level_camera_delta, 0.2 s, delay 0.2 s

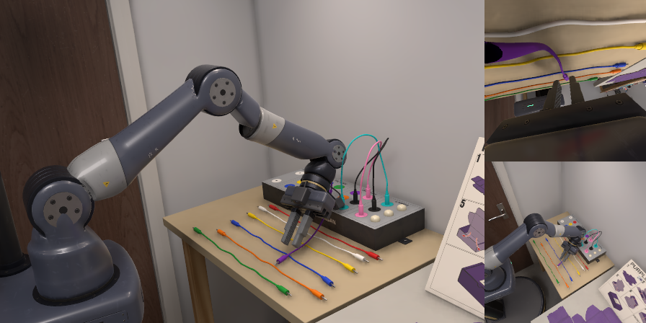R 53 520 1036, -49 68 -55, 74 -1 -67, 19. Base. Camera 554, -3 30 95, 99 11 0

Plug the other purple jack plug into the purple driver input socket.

R479512478499499501497 B500500500
